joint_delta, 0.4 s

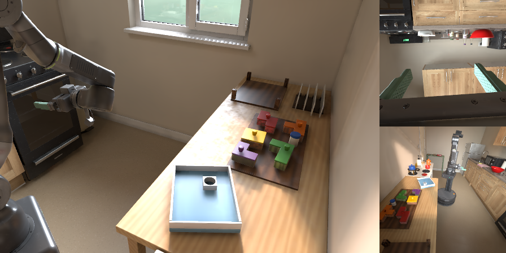R joints -16 29 98 76 93 48, 332 286 1081, -45 88 -16, -88 -47 -6, 110. Torso joints 443. Base. Camera 158 -666 1487, 56 64 -52, 76 -65 3

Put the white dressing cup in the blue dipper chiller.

B518532472
